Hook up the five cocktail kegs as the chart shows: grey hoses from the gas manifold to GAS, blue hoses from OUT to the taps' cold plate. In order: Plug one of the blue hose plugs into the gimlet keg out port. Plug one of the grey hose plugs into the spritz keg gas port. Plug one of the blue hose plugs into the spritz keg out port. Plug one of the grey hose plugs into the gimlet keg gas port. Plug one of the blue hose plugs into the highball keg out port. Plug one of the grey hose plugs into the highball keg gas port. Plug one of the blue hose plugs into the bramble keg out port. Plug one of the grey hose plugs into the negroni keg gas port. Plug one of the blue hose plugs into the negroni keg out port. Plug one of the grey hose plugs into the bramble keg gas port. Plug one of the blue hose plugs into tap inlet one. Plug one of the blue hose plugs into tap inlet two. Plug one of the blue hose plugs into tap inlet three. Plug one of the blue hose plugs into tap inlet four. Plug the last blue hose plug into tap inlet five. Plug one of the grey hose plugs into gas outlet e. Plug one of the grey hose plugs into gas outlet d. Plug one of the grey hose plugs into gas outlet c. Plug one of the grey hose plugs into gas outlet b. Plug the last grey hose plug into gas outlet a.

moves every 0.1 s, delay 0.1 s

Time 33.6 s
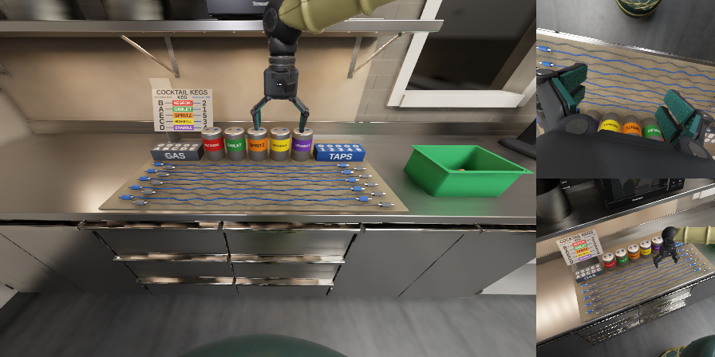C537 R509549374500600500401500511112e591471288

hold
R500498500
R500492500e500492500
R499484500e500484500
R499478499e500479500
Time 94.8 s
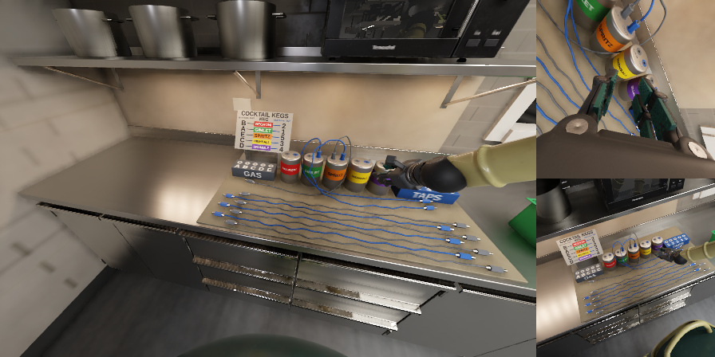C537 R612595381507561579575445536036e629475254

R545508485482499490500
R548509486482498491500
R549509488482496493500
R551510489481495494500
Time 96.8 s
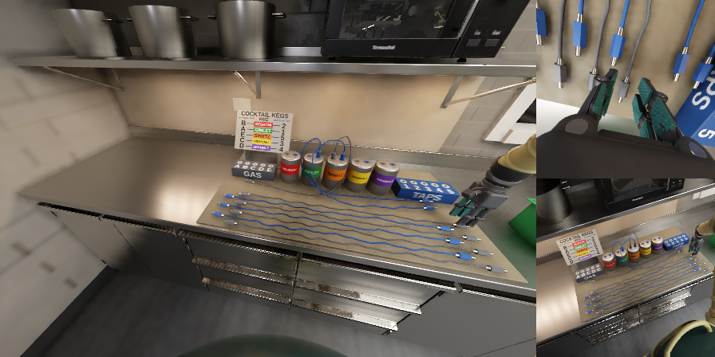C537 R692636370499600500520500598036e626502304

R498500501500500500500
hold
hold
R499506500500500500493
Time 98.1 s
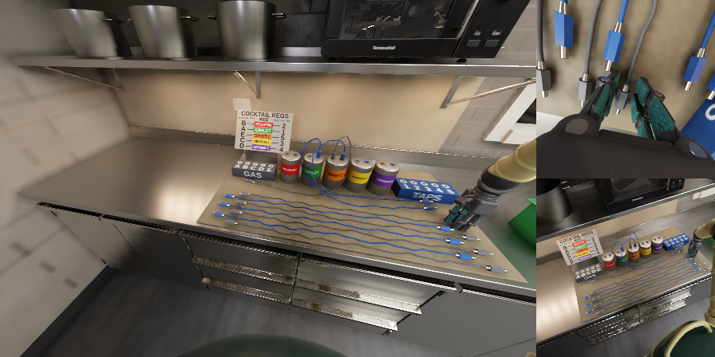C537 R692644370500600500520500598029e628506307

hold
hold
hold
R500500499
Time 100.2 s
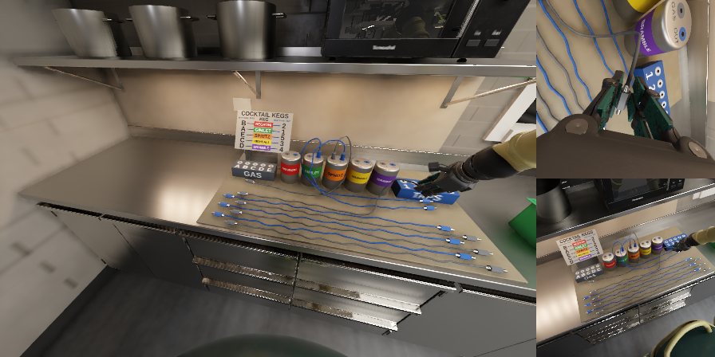C537 R645606383504580560571456554018e620474267

R451481513515511503500
R451482513515510503500e520507483
R450483513515510504500e522511490
R449483514515510504500e524516498
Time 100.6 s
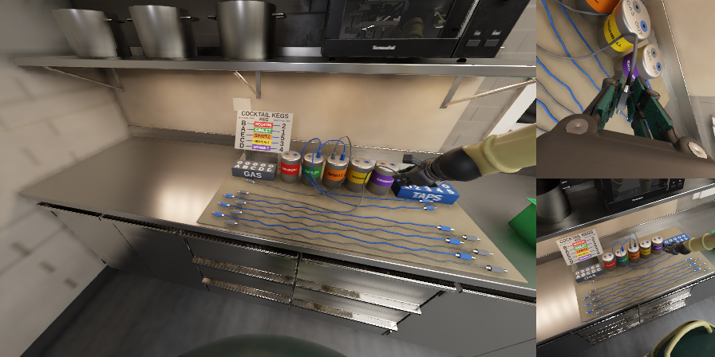C537 R623598388512566574581450531018e626475261

R450484513515511504500e523518506
R452486513515510505500e518519516
R452486514515510505500
R452488515515510505500
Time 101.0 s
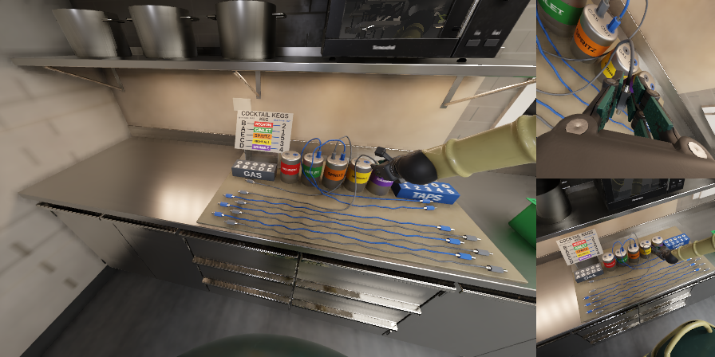C537 R602592393521550584587451507018e631481268

R453489516515510506500
R455491516515510506500e485511543
R456492517515510506500e475509546
R457493519515510507500e470509547
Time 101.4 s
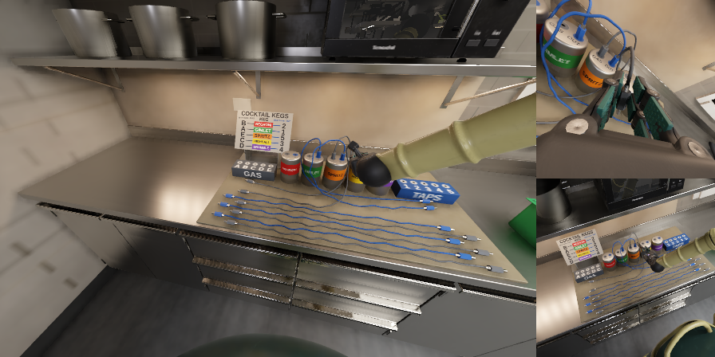C537 R583587400531534589590461483018e624485285

R459494520515510507500e467510548
R462496522514509506500e465512548
R463498525514509506500e462515547
R466500530515510507500e461520547
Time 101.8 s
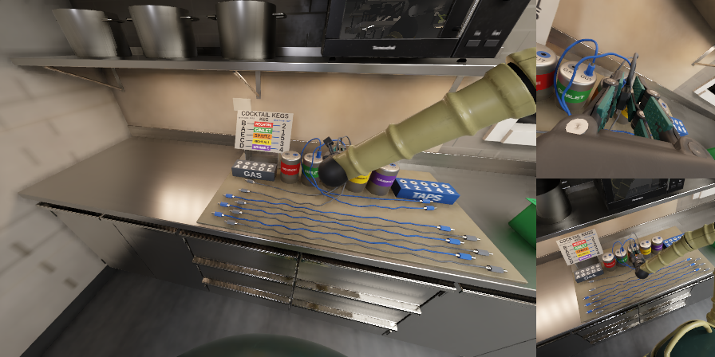C537 R566585409541519589590476463018e609490304

R469502535515510506500e461524547
R473506541514509505500e462528546
R478510545513508505500e465532544
R484514544511505504500e471532537
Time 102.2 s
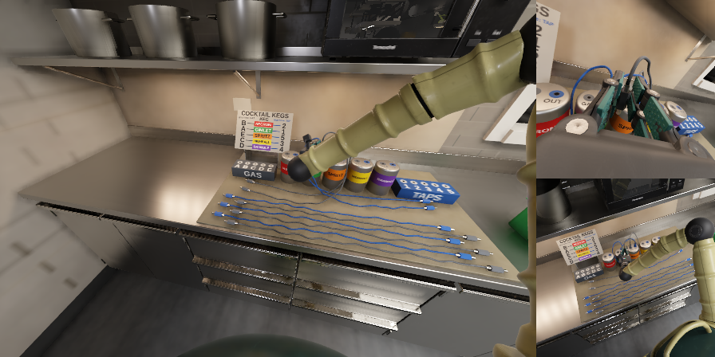C537 R554587425553505585585493447018e593502323

R489516541508503502500
R494516534504502501500
R496514527502501501500
R498512519
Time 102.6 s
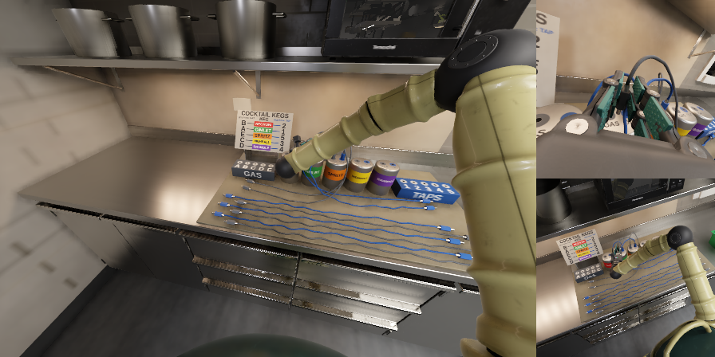C537 R550593440557500582582500443018e585513334

R499509513
R500504507
R500501503
R500500501
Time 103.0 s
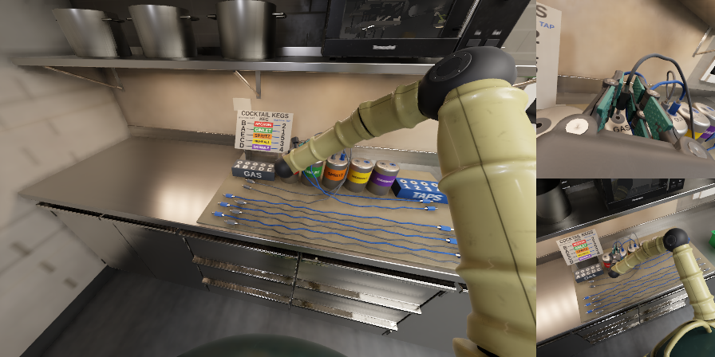C537 R550596444556500583583500444018e584516336

hold
hold
R501500500
hold
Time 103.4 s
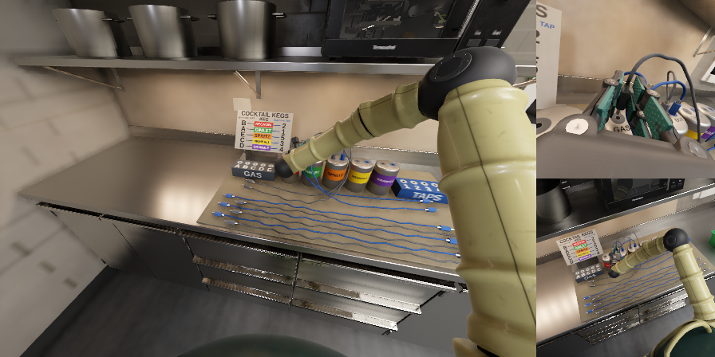C537 R550596444556500583583500444018e584516336

hold
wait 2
R501501500
R503503500
R502504500501500499500
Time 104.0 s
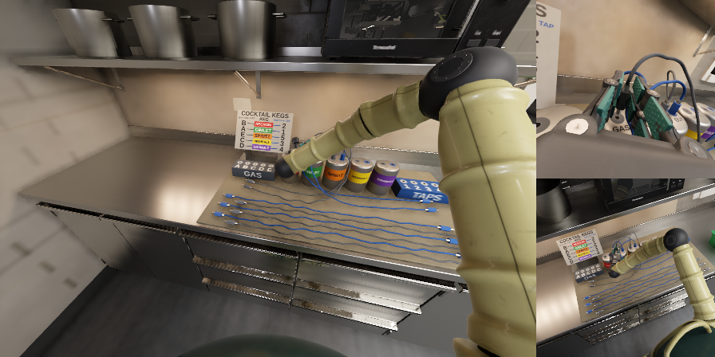C537 R551596444556500583583500444018e585516336

R501505500
R500506500500500500500
R499507500
R499507500
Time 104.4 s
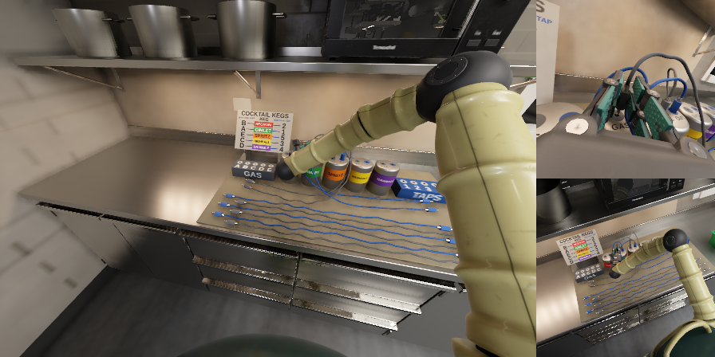C537 R551599444556499583583500444018e584518337

R499508500
R499509500
R499512499
R499514499
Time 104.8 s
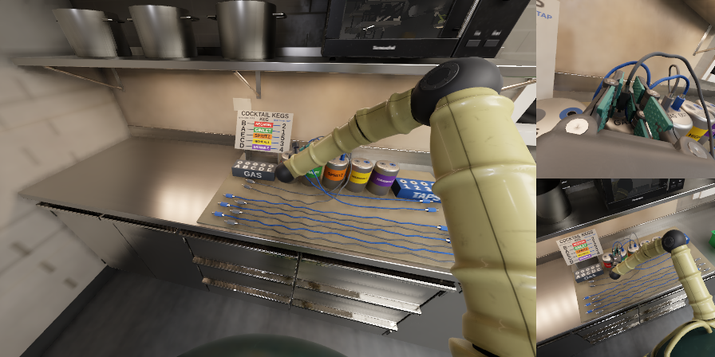C537 R551602444556498583583500444018e584520339

R499513499
R499513500
hold
hold
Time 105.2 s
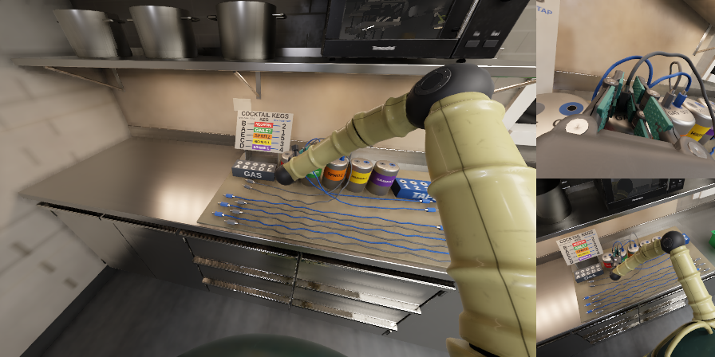C537 R551603444556497583583500444018e583522340

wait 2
R500504500e500498499
R500500500e500495497
R500498500
R500497499
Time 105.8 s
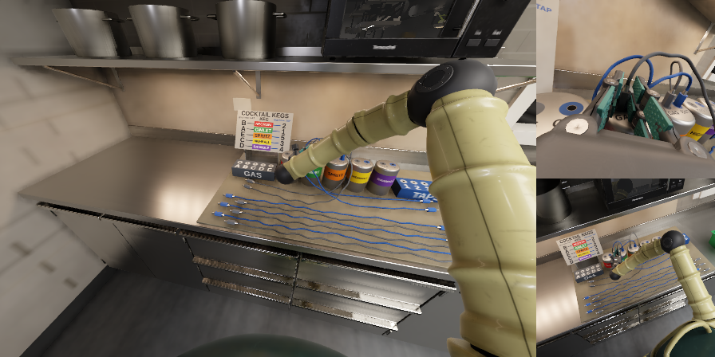C537 R551603444556499583583500444018e583520338

R500497499
hold
hold
R500498499500500500511
hold
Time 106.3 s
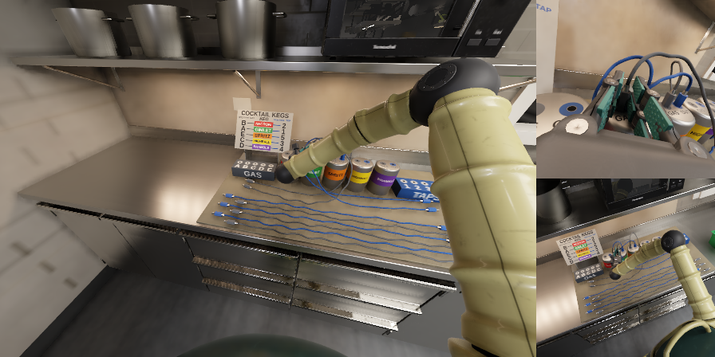C537 R551603444556499583583500444020e583520338

hold
hold
R497498495
R490494486499499501500
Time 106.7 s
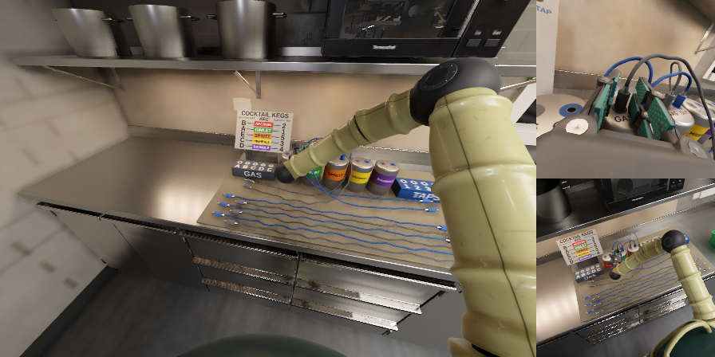C537 R550602443556499583583500444029e583519338

R483487477496497504500
R478480469493496508500
R479478466491495511500
R481480468489494512500e525473474
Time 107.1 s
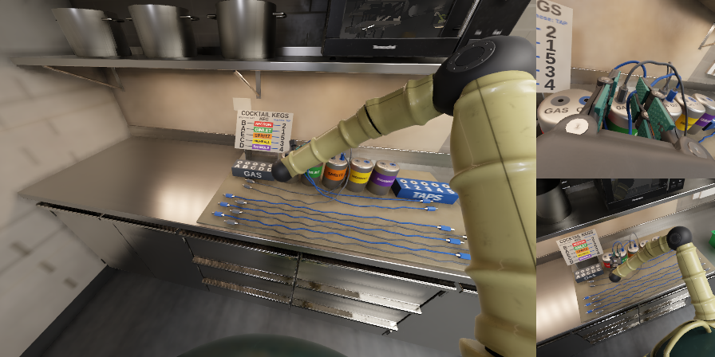C537 R543595431551512585586504448030e590510331

R484484470487494513500
R485487471486495513500
R487492471486497512500
R488496471486498512500
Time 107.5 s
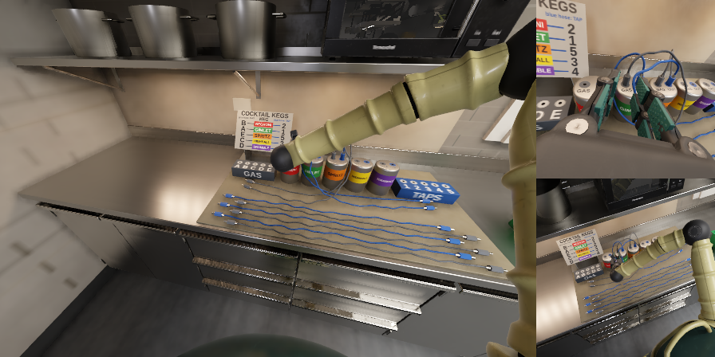C537 R537590418541537583588510453029e601503321

R489500473485499512500
R489502474485500512500
R487505477485502512500
R484506480484503512500
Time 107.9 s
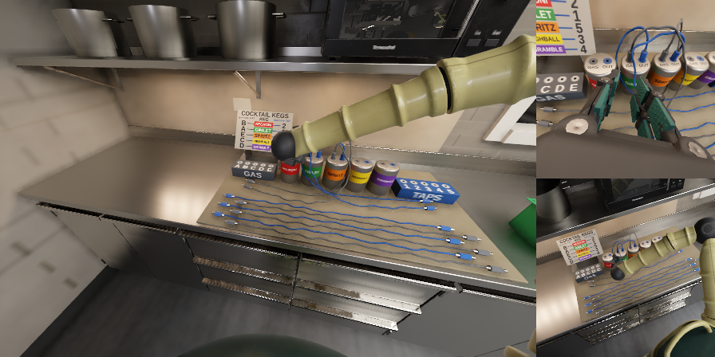C537 R532591407532560573585515450029e609502317

R481507484484505511507
R478507487485506510500
R475508491485508509500
R472507494485509509500
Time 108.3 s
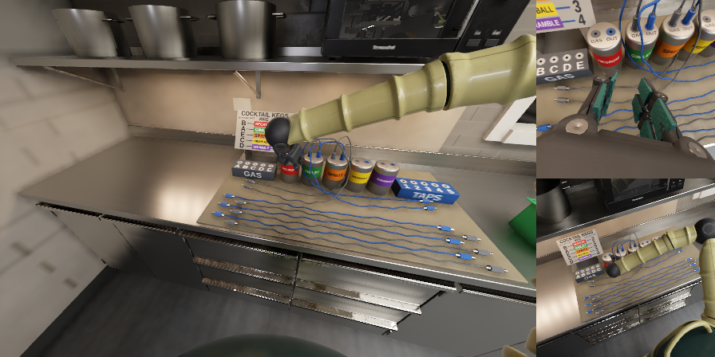C537 R523594401527579555578515440036e607504319

R470507497486511508500
R469507500488512507500
R467507501489513507500
R466508503490514507500
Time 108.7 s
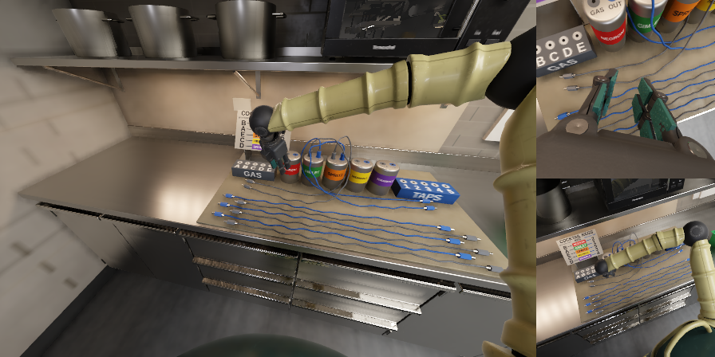C537 R509597400526590534565510425036e597509327

R466509504491515507500
R465510505492515506500
R465510506493516506500
R464511507494517506500
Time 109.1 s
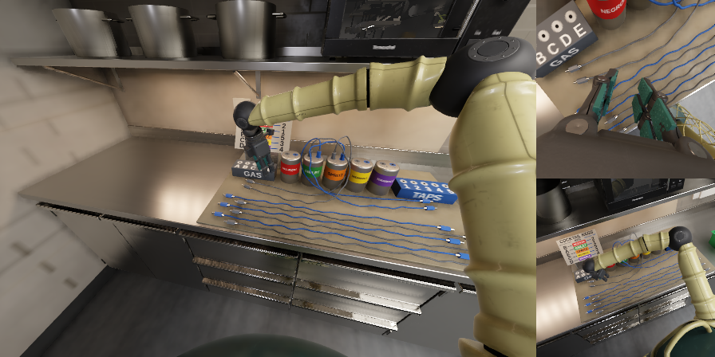C537 R494601402523596517545505411036e583515335

R465514507495517506500
R465516507496517506500e473521516
R465518508497517507500
R465520508498517507500
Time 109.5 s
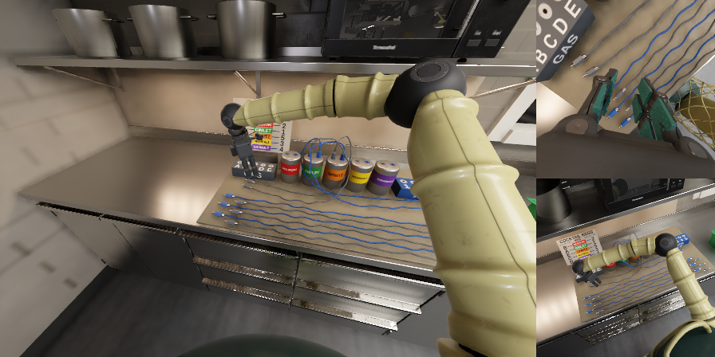C537 R479607405517598505520501402036e570523342

R465523508499517507500
R465528507500517507500
R469532507501516507500
R474536506501514507500
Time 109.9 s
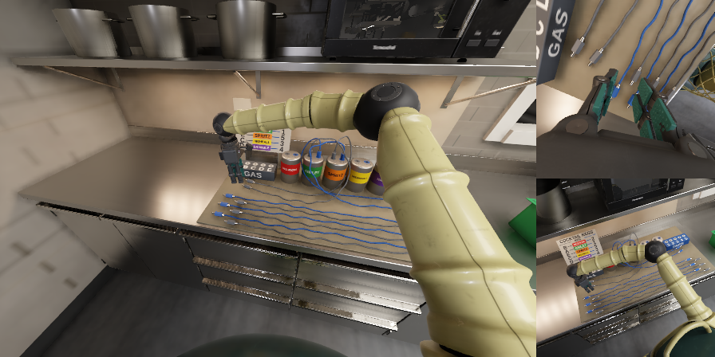C537 R464619408508600500495501400036e560532347

R481536505501511506500
R488532503501508504500
R494526501500506503500
R497519500
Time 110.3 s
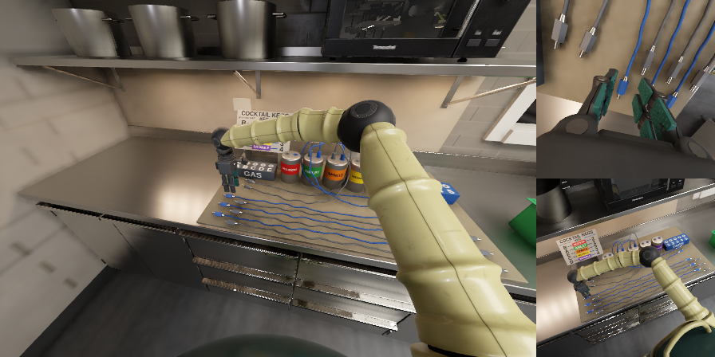C537 R458633409502600500481500402036e556541350

R499512500501501501500
R500505500
hold
hold
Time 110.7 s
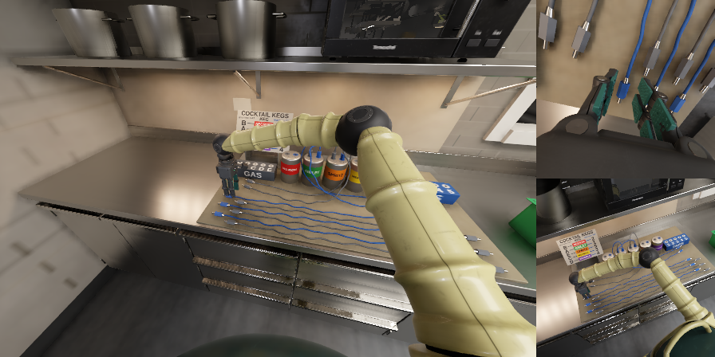C537 R458636409501600500480501402036e556542350

hold
R501500500
hold
hold
R500500501
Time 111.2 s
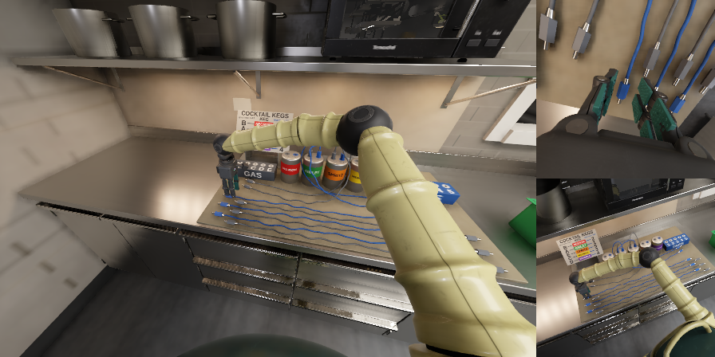C537 R458636409501600501480501402036e556542350

hold
R499500500
R499501499500500500493
R500506499
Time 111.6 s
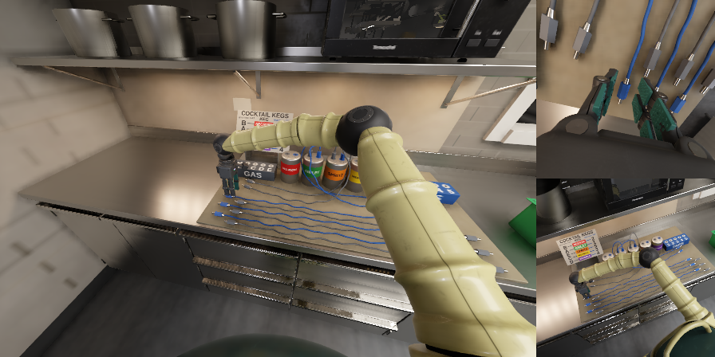C537 R458636410501600500480501402036e556542350

R500513500
R500516500
R500515500
R500511499
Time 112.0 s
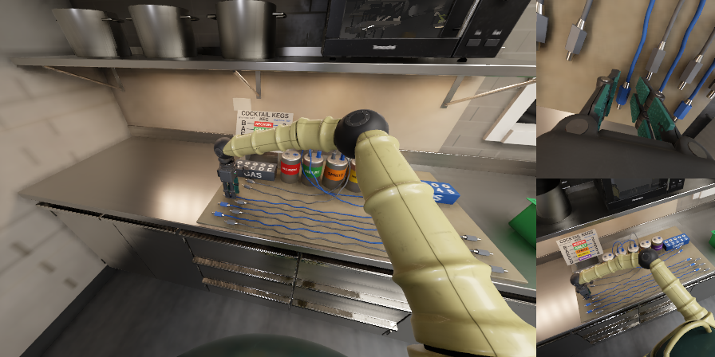C537 R458642410501600500480500402029e555545351

R500508499
R500504500
hold
hold
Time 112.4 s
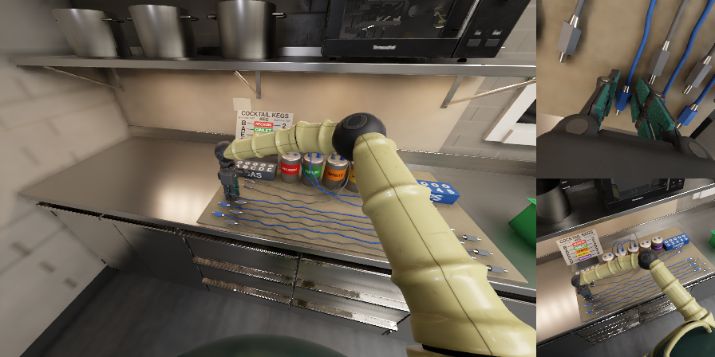C537 R458645410501600500480501402029e555546351

R500499500500499500471
hold
R500500500
hold
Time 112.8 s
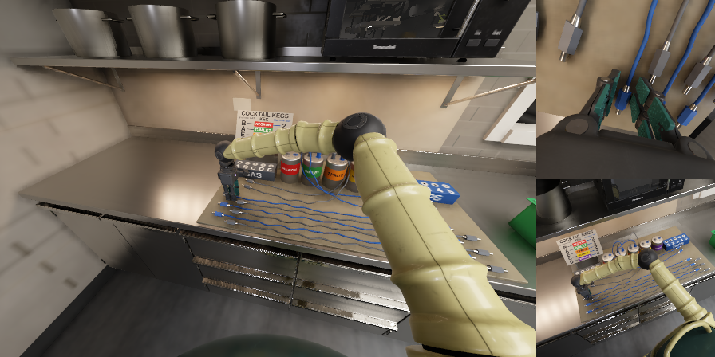C537 R458644410501600500481501402029e555546351

hold
hold
hold
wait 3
R503487499503498500500
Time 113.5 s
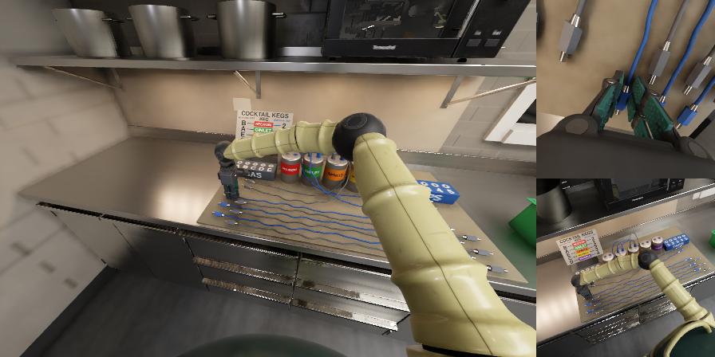C537 R458645410501600500481501402018e555546351

R507474499506496499500
R518463497510493497500
R529461496512491496500e528460484
R539462496513489495500e535458481
